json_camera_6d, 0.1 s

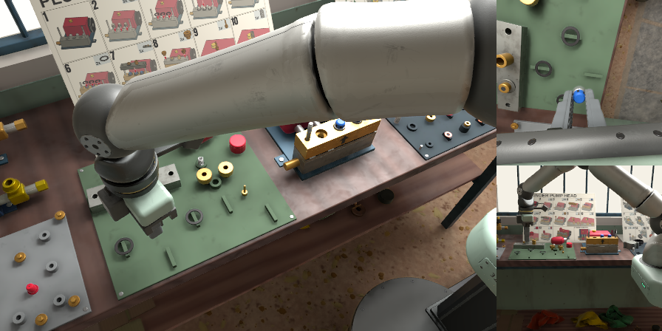R -146 87 600, -2 60 80, 64 62 -45, 16. Camera 621, 1 -60 -80
{"arm": {"position": [-0.146, 0.087, 0.600], "rotation": [0.768, -0.504, 0.395, 0.640, 0.624, -0.447], "gripper": 0.016}}

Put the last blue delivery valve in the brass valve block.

{"arm": {"position": [-0.106, 0.051, 0.599], "rotation": [0.785, -0.489, 0.379, 0.619, 0.639, -0.457], "gripper": 0.013}}
